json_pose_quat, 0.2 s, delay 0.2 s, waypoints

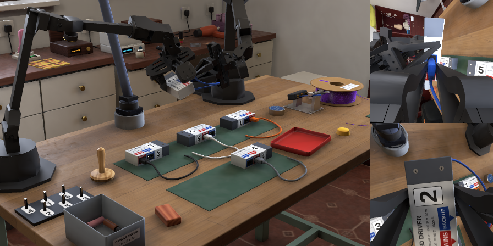R 193 13 174, -26 43 -87, 33 88 34, 55. L 238 57 196, -31 -89 -33, 5 33 -94, 11. Camera 1223 -1093 606, -62 70 -35, 75 67 0
{"right": {"position": [0.193, 0.013, 0.174], "rotation": [0.162, -0.136, -0.957, -0.200], "gripper": 0.055}, "left": {"position": [0.238, 0.057, 0.196], "rotation": [0.115, -0.112, -0.807, 0.569], "gripper": 0.011}}

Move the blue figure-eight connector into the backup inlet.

{"right": {"position": [0.194, 0.012, 0.174], "rotation": [0.162, -0.136, -0.956, -0.201], "gripper": 0.045}, "left": {"position": [0.241, 0.051, 0.192], "rotation": [0.112, -0.110, -0.807, 0.570], "gripper": 0.001}}
